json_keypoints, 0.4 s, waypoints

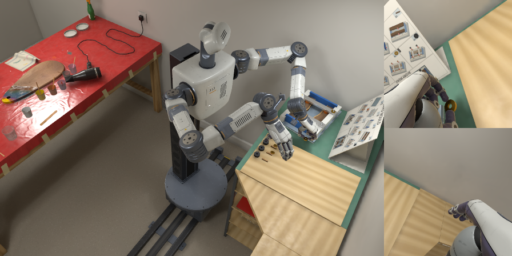R 551 -73 1222, 0 0 -100, 100 0 0, 96, tips 15 -12 123, 21 106 124, 4 106 125, -13 107 122, -28 104 102. L 512 324 922, 0 0 -100, -93 -36 0, 8, tips 18 -30 107, 18 -62 108, 6 -45 66, -10 -42 58, -21 -41 53. Base. Camera 934 -936 2296, -49 46 -74, 68 73 1
{"right": {"points": [551.1, -73.2, 1341.8, 493.1, -73.2, 1221.8, 609.1, -73.2, 1221.8], "thumb": [14.9, -12.0, 123.1], "index": [21.1, 105.7, 124.2], "middle": [3.9, 106.3, 125.3], "ring": [-12.5, 106.7, 121.6], "little": [-28.1, 104.4, 102.2]}, "left": {"points": [512.4, 324.6, 1042.3, 499.2, 318.9, 922.3, 525.7, 329.1, 922.3], "thumb": [17.8, -30.2, 106.8], "index": [17.7, -62.5, 108.3], "middle": [6.2, -44.8, 65.6], "ring": [-10.0, -41.8, 58.3], "little": [-21.3, -41.1, 52.7]}, "base": [0.0, 0.0, 0.000]}

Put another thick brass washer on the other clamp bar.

{"right": {"points": [551.1, -73.2, 1342.0, 493.1, -73.2, 1222.0, 609.1, -73.2, 1221.9]}, "left": {"points": [511.2, 440.4, 1055.6, 501.6, 436.6, 935.6, 520.5, 443.2, 935.6], "thumb": [17.8, -35.7, 104.3], "index": [18.8, -55.4, 104.3], "middle": [6.2, -44.8, 64.1], "ring": [-10.0, -43.0, 56.2], "little": [-20.9, -41.1, 52.3]}, "base": [0.1, 0.0, 0.000]}
